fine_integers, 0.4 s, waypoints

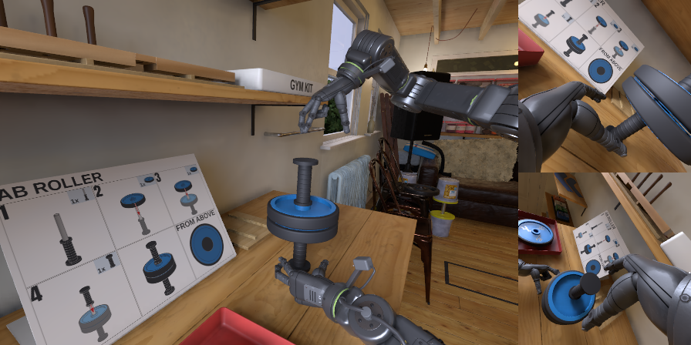R 456 -217 1167, 0 1 -100, 95 32 1, 81, tips 12 -11 103, 20 89 104, 5 90 105, -9 34 54, -19 33 48. L 487 -118 883, 11 -99 -10, -99 -12 8, 81, tips 13 10 103, 20 -85 106, 6 -88 105, -9 -34 55, -18 -33 48. Base. Camera 487 410 1208, 18 -96 -23, -98 -19 2
45594,-21675,116741,-18295,-25519,-167,8060,1232,-1137,10291,1996,8873,10445,546,8954,10540,-859,3378,5435,-1858,3349,4822,48744,-11777,88263,14068,-11598,11862,8060,1258,976,10328,1995,-8503,10565,553,-8804,10508,-871,-3359,5492,-1842,-3344,4842,0,0,0

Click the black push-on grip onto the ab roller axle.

41724,-22984,117854,-18242,-25488,-74,8011,1232,-1037,10291,1986,8875,10465,541,8972,10538,-862,3329,5540,-1802,3342,4984,47919,-5072,88426,13928,-11630,11863,8060,1266,1109,10319,1997,-8957,10407,567,-8921,10476,-873,-3393,5542,-1816,-3314,4938,1,6,-2
